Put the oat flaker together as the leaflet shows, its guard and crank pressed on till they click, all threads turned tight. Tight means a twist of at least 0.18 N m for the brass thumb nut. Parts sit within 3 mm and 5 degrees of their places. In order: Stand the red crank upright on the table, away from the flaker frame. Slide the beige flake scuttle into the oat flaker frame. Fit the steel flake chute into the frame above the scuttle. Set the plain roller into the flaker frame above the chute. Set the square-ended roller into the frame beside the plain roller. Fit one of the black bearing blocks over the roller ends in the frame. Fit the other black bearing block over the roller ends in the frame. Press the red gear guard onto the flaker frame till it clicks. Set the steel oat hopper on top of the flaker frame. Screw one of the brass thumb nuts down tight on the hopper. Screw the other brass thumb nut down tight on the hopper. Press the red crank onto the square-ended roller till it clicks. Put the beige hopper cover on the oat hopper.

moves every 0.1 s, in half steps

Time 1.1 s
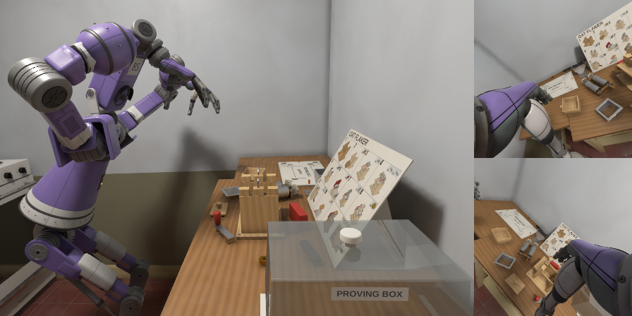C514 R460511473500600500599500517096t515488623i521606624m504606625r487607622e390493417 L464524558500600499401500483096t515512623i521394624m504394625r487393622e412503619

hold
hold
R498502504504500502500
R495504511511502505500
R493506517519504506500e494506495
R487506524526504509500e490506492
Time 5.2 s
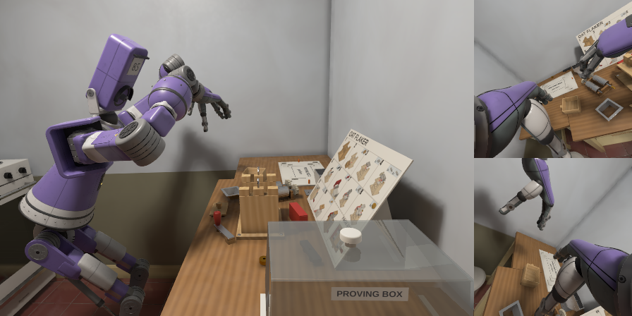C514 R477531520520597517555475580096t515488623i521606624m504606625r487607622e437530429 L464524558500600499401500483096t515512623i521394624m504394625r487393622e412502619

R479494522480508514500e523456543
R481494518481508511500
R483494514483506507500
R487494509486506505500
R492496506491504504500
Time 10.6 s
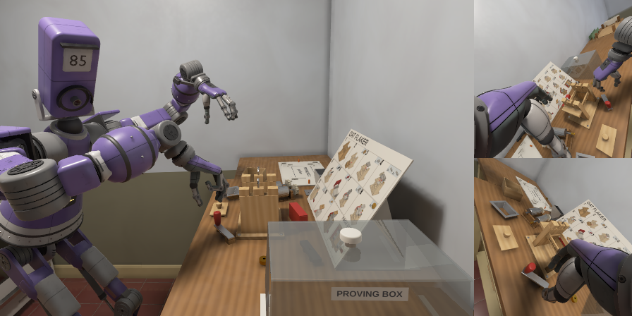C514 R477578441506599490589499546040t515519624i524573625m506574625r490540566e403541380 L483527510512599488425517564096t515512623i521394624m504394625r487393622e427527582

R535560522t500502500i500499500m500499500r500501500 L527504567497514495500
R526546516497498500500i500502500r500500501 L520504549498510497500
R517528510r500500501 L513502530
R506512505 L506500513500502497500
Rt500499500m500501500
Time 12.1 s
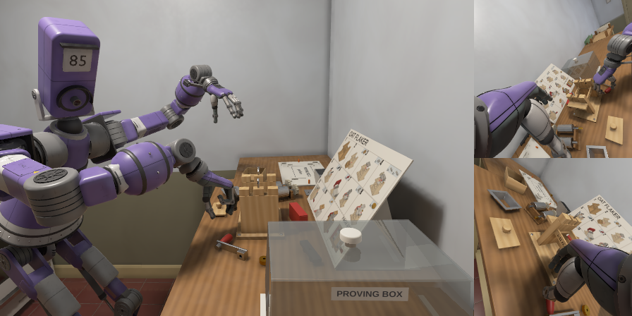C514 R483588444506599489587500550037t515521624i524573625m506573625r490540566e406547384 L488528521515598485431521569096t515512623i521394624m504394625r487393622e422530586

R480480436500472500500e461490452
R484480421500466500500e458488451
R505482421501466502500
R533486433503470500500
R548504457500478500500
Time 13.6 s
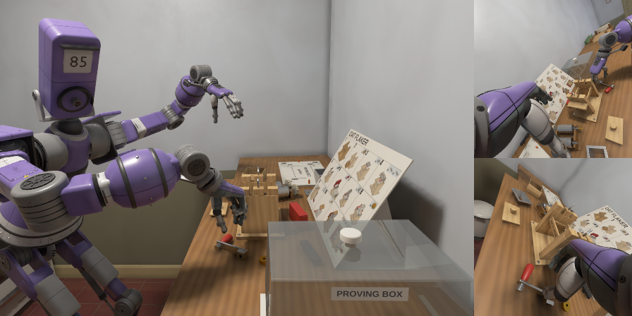C514 R491587424509599491569500572037t515521624i524573625m506573625r490540566e404548381 L488528521515598485431521569096t515512623i521394624m504394625r487393622e423531586

R495478511498542497500
R494480512498554497500
R492486513496562498500e503472500
R493494515496564498500e510476510
R495498518495566496500e523480526
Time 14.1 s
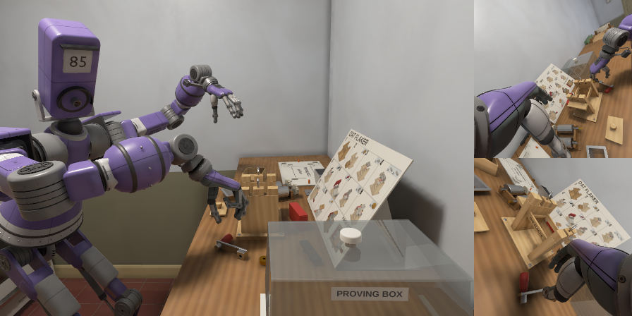C514 R489584427505599484596500528037t515521624i524573625m506573625r490540566e404542381 L488527521515598485431521569096t515512623i521394624m504394625r487393622e423531586

R496500515494564499500
R494500516494566499500
R495500513494566499500
R495506513496562501500
R496512512496558501500
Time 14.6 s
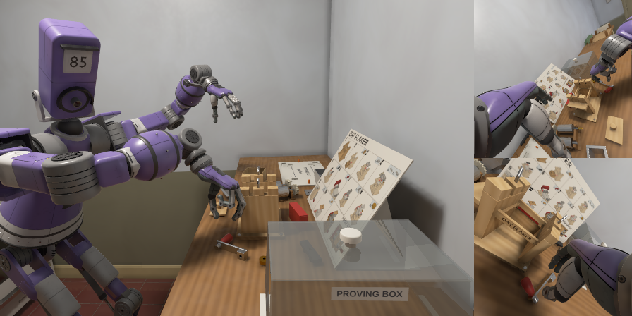C514 R487584431495598479596499471037t515521624i524573625m506573625r490540566e413540392 L488528521515598485431521569096t515512623i521394624m504394625r487393622e423531586

R495520511496550501500e528502554
R497524510497542502500e520504547
R499522506497532502500e518508539
R498520504498524501500e512510528
hold
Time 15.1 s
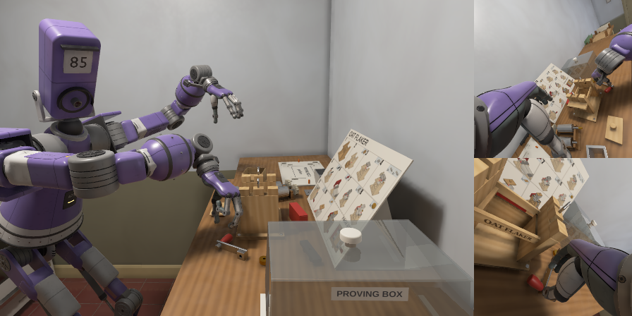C514 R486590433487597480582499442037t515521624i524573625m506573625r490540566e418542403 L488528521515598485431521569096t515512623i521394624m504394625r487393622e423531586

hold
R500502500500500500500
hold
R500504500
R500518500
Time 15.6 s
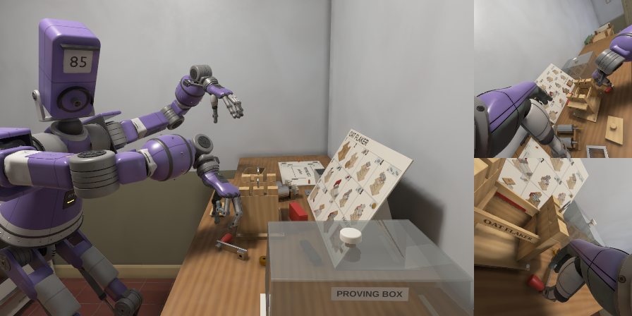C514 R486590433487597480581499442037t515521624i524573625m506573625r490540566e418542404 L488528521515598485431521569096t515512623i521394624m504394625r487393622e423531586

R500534500
R500546500
R500548500
R500542500
R500528500
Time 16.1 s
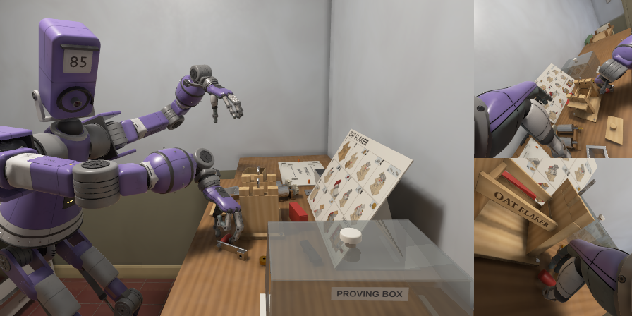C514 R486601433487597479581499442037t515521624i524573625m506573625r490540566e418548404 L488528521515598485431521569096t515512623i521394624m504394625r487393622e423531586

R500516500
hold
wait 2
Rt500505500i500496500m500495500
hold
Rt500505500i500496500m500495500
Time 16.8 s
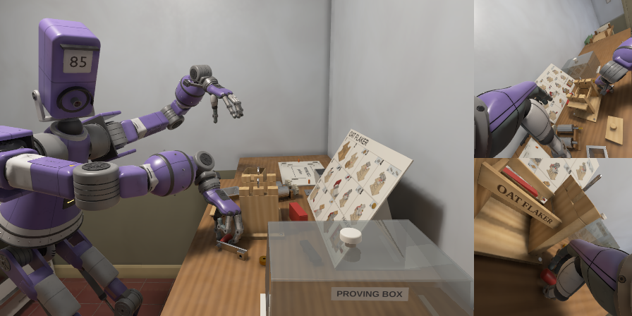C514 R486603433487597480582499442031t515524624i524570625m506570625r490540566e418549404 L488528521515598485431521569096t515512623i521394624m504394625r487393622e423531586

Rt500504500i500496500m500495500
Rt500504500i500496500m500495500
Rt500504500i500496500m500495500
Rt500504500i500496500m500495500
Rt500499500i500495500m500495500
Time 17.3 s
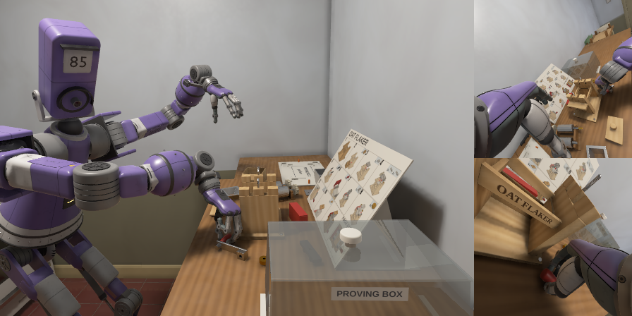C514 R486602433487597480581499442019t515529625i524565625m506563626r490540566e418549404 L488528521515598485431521569096t515512623i521394624m504394625r487393622e423531586

Rt500505499i500498500m500497499
Rt502520493i499492497m500492496r500500498
Rt504534486i498487495m499487493r500500497
Rt504536484i497484494m499485492r500500497
Ri497482493m499484492r500500497
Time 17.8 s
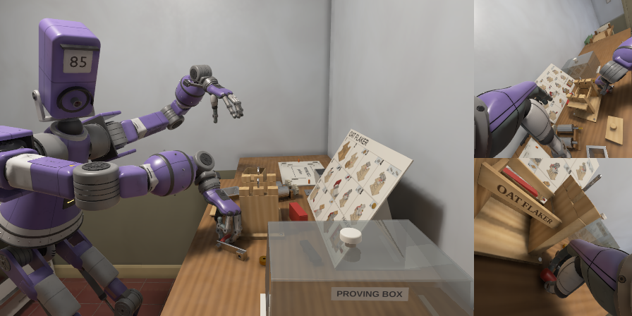C514 R486602433487597480582499442015t515532624i524564625m506560625r490540563e418549404 L488528521515598485431521569096t515512623i521394624m504394625r487393622e423531586

Rr500500497
R500494500r500500497
R500486500r500500497
R500474500
R500464500r500501497e502474499
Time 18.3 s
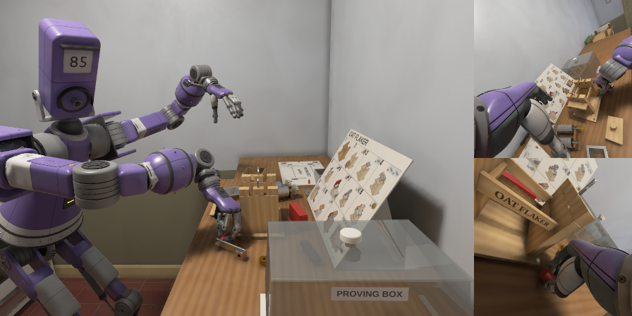C514 R486600433487597480582499442015t515532624i523564625m505560625r490540559e418548404 L488528521515598485431521569096t515512623i521394624m504394625r487393622e423531586

R500458500498500501500
R499462498
R500474500r500501499
R500488500
hold
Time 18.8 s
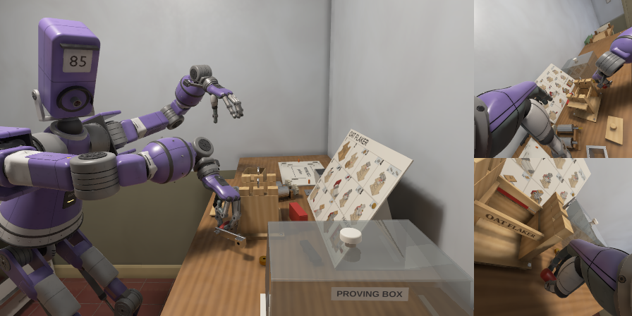C514 R486592433486597479582499442015t515532624i523564625m505560625r490542556e418543404 L488528521515598485431521569096t515512623i521394624m504394625r487393622e422530586

hold
R499500496511498492500
R496498491525494483500
R490498482537492472500
R487498478546490468500
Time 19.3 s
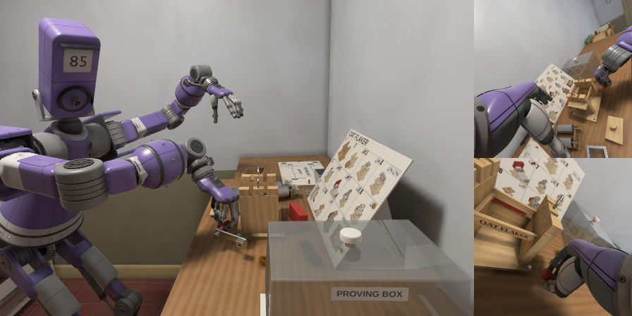C514 R486592432498600494583498445015t515532624i523564625m505560625r490542556e413546393 L488528521515598485431521569096t515512623i521394624m504394625r487393622e422530586

R484496474552490466500e422536396
R482496471554488465500
R477496467556488465500
R478496464557488467500
R476496458557490467500e389542436
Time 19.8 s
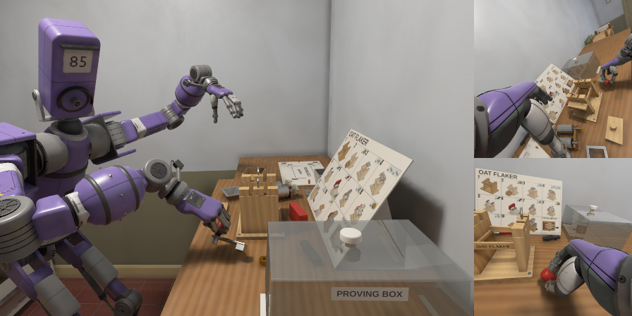C514 R482590426526587543588497453015t515532624i523564625m505560625r490542556e389558369 L488528521515598485431521569096t515512623i521394624m504394625r487393622e422531586

R475498457559488469500e391534449
R472502453555488471500t503534485m500486493r500501500e402524461
R472504453552490473500e419510471
R479502463536494482500e449498482
R487498478522496490500
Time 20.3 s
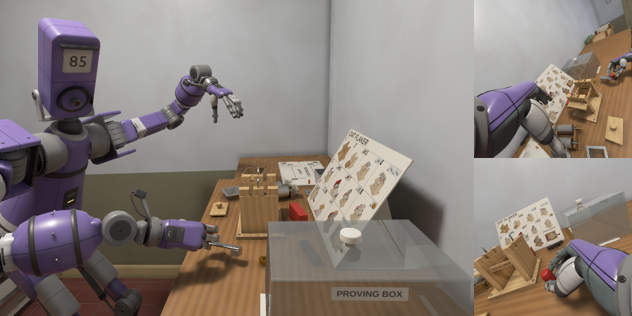C514 R475589416538551577591495459015t515532624i523564625m505560625r490543556e366562360 L488527521515598485431521569096t515512623i521394624m504394625r487393622e422531586

R488500486515496494500
R488500489514496495500
R488500486514498495500e488490494
R489502484514500492500e478522500
R486502483517498493500e466560511
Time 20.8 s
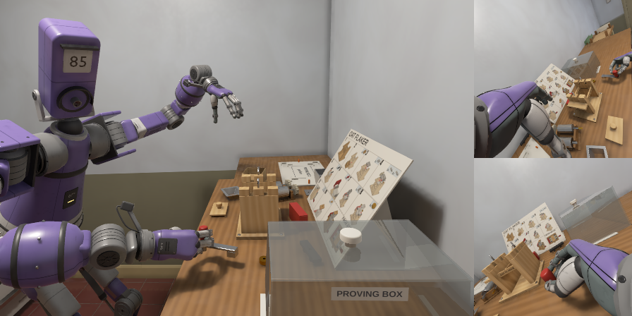C514 R472589412539537584592495460015t515532624i523564625m505560625r490543556e362561358 L488528521515598485431521569096t515512623i521394624m504394625r487393622e423531586

R484500484515496494500e465570517
R489498491
hold
R500498500500500497500
hold
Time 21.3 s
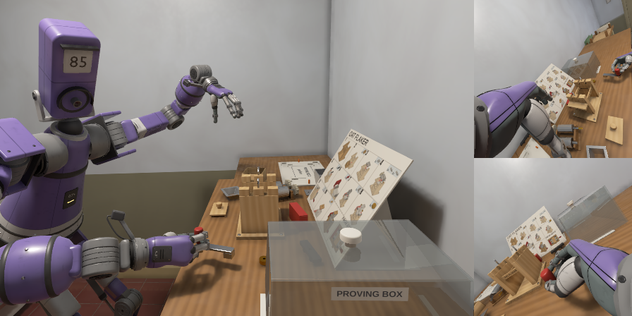C514 R470588410538530587592495461015t515532624i523564625m505560625r490543556e357570360 L488528521515598485431521569096t515512623i521394624m504394625r487393622e423531586

hold
Rt502533484i497481492
R501504502
R500516500499500498500
R500526500498500497500
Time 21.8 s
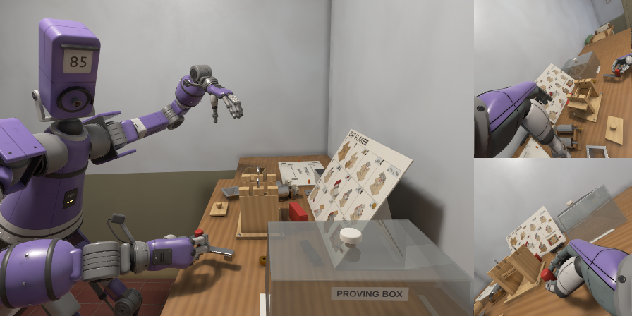C514 R470591410539530587592494461015t515532624i522564625m505560625r490543556e357572361 L488528521515598485431521569096t515512623i521394624m504394625r487393622e423531586

R499526498498500497500
R499520498498500497500
hold
hold
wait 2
R500502500
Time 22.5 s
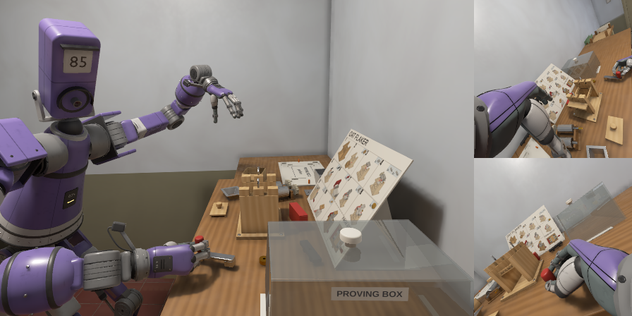C514 R470594410539531587592492461015t515532624i522564625m505560625r490543556e356576363 L488528521515598485431521569096t515512623i521394624m504394625r487393622e423531586

R500506500
R500510500
R500510500
R500508500
R500508500
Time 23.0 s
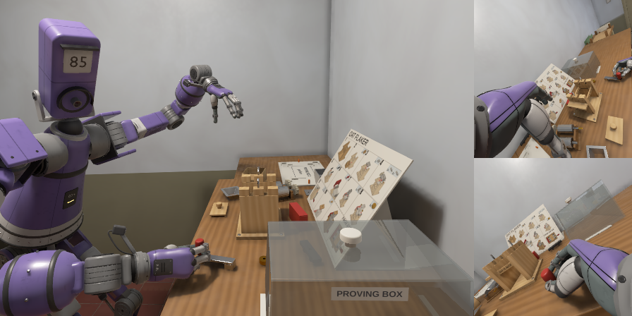C514 R470596410539531587592492461015t515532624i522564625m505560625r490543556e356578364 L488528521515598485431521569096t515512623i521394624m504394625r487393622e423531586

R500510500
R500512500
R500498500t501532485i499480492
hold
hold
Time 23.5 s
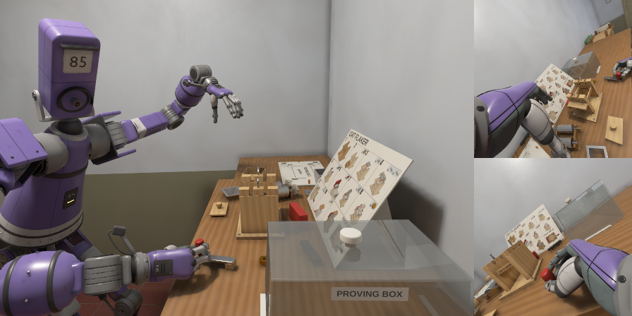C514 R470596410539531587592492461014t514533624i524564625m505560625r490543556e356578364 L488528521515598485431521569096t515512623i521394624m504394625r487393622e423531586

hold
hold
hold
R501500502t501517494i498490497m500492497
Rt501500500i499500500m500499500
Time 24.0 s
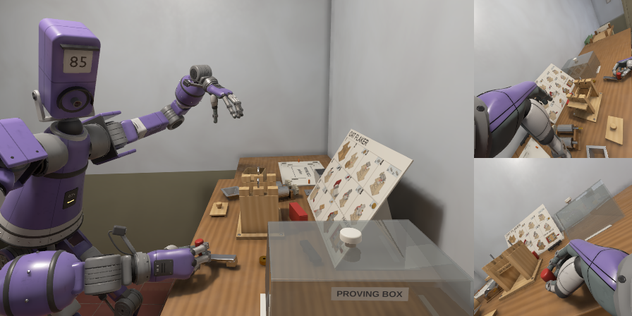C514 R470596410539531587592492461015t514532624i525563625m505561625r490543556e356578364 L488528521515598485431521569096t515512623i521394624m504394625r487393622e423531586

Rt500499500i500501500m500501500
Rt500499500i500502500m500501500
Rt500499500i500502500m500502500
Rt500498500i500502500m500503500
Rt500491500i500508500m500509500r500498504
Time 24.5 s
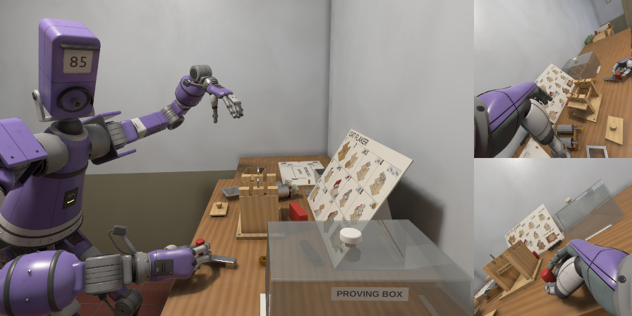C514 R470596410539531587592492461021t514529624i525567625m505564625r490543556e356578364 L488528521515598485431521569096t515512623i521394624m504394625r487393622e423531586

Rt501491500i500508500m501509500r500499505
Ri499504500r500499505
Rm501503500r500499505
Rr500499505
hold
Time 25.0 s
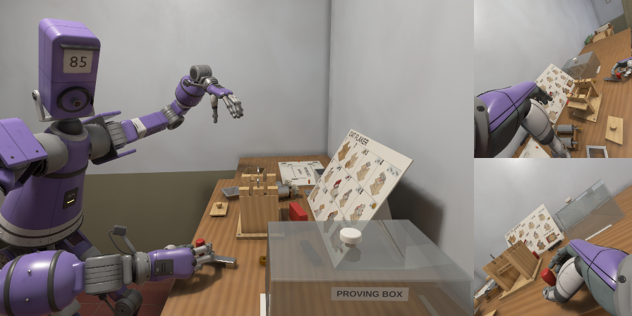C514 R470596410539531587592492461038t515520624i524573625m506573625r490541564e356578364 L488528521515598485431521569096t515512623i521394624m504394625r487393622e423531586

R497494495
R492480486
R490466478
R489460474
R490462475
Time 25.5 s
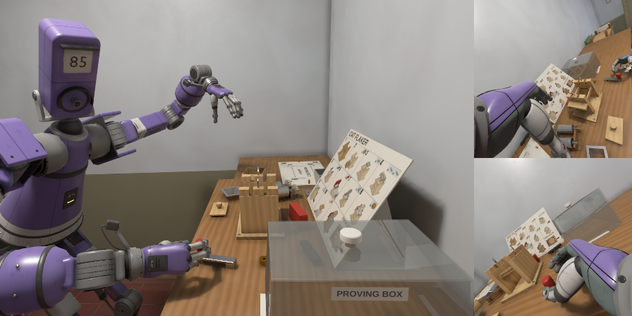C514 R468590406539531587592492461038t515520624i524573625m506573625r490541566e354575362 L488528521515598485431521569096t515512623i521394624m504394625r487393622e423531586

R491468480
R495480489
hold
hold
R500500500
hold
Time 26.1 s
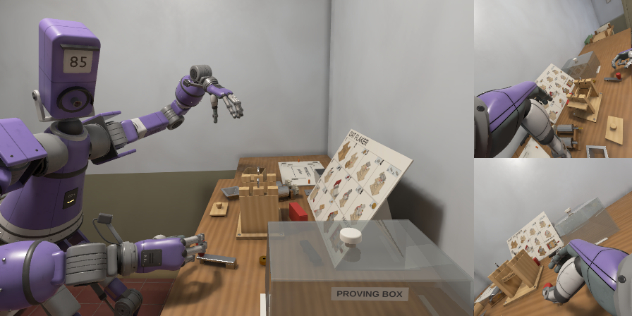C514 R467586403539531587592492461038t515520624i524573625m506573625r490541566e352572361 L488528521515598485431521569096t515512623i521394624m504394625r487393622e423531586

Lt500501500i500498500
Lt500507497i500492496m500495498r500498499
Lt498514492i500483490m500489493r500491495
Lt500519488i500479485m500481487r500488492
Lt500516488i500483487m500482486r500481486
Lt501510491i500491491
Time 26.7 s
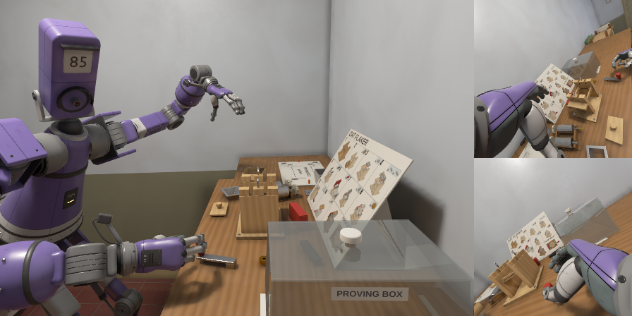C514 R467586403539531587592492461038t515520624i524573625m506573625r490541566e352572361 L488528521515598485431521569096t515532612i521374612m504375613r487379613e423531586

Li500496495m500494495r500490492
Lt500502497
hold
R493490493494498502500 L506510508501498502500t500493506i500507506m500506505r500507506
R481470479481496504500 L514528524501492502500t500488510i500512510m500512510r500512510
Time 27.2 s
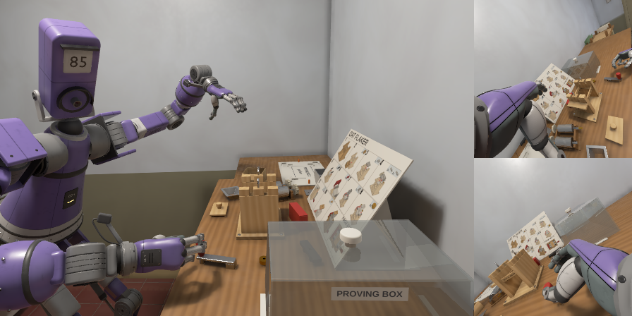C514 R466585403538532586592492462038t515520624i524573625m506573625r490541566e352571360 L488528522514598486431520569096t515535608i521372609m504371609r487371606e422531586

R469446466469494505500 L526550540502488503500i500512510m500512510r500512510
R458426454460490506500 L533566555505484504500t500492505i500512508m500512508r500512508
R452414446451488507500 L540578565506480505500t500495503i500506504m500506504r500506504
R448412443450488508500 L543580568505478507500t500496502i500504502m500505503r500504502
R447410442449490507500 L544584569506478508500t500496502i500502501
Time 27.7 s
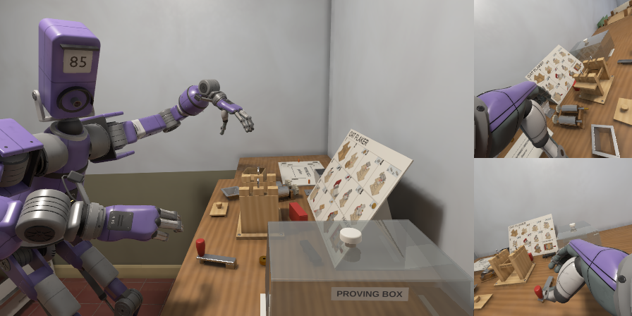C514 R455567390529564571595485474038t515520624i524573625m506573625r490541566e344552354 L497546536512599491420515558096t515521618i521387620m504386621r487387618e417535590

R445410443447488505500 L544586569506478508500t500497502i500504502
R447410445446488503500e488452496 L544584569505478507500t501486504i500513504m500508502
R447412445448488502500 L544584569505478507500t500503499i500499500m500500501
R447412445448488502500 L545582568505478507500t500503499i500495498m500498499
R449416448450488501500 L543580565505478507500m500496499
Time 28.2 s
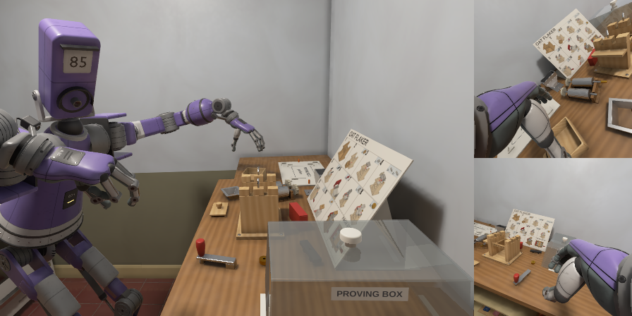C514 R440545373522591535598480493038t515520624i524573625m506573625r490541566e340541353 L509568555505600497409506541096t515517620i521390622m504389623r487387618e417538590

R453426454454488501500 L539572558505482507500
R460436460460490499500 L532562553503484505500
R468450469468492500500 L526550540502486503500
R476464476477494499500 L519538531502490503500
R484478484484498499500 L513522518501494502500
